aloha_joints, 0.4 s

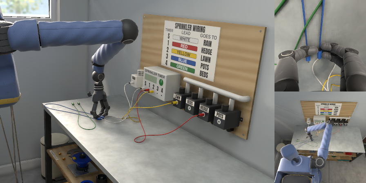R joints 97 16 -121 107 -65 -4 153, 670 -18 883, 4 -8 -100, 90 44 0, 8, tips 0 -18 158, 15 10 160, -15 15 160. Torso joints 805. Base. Camera -160 -1661 1583, 53 80 -27, 84 -54 6
[1.689, 0.275, -2.115, 1.864, -1.127, -0.078, 2.666, 0.05, 0.000, -0.018, 0.158, 0.015, 0.010, 0.160, -0.015, 0.015, 0.160, 0.805, 0.000, 0.000, 0.000]

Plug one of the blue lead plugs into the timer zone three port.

[1.688, 0.275, -2.116, 1.865, -1.126, -0.083, 2.665, 0.03, 0.000, -0.018, 0.159, 0.015, 0.006, 0.160, -0.015, 0.015, 0.160, 0.805, 0.000, 0.000, 0.000]
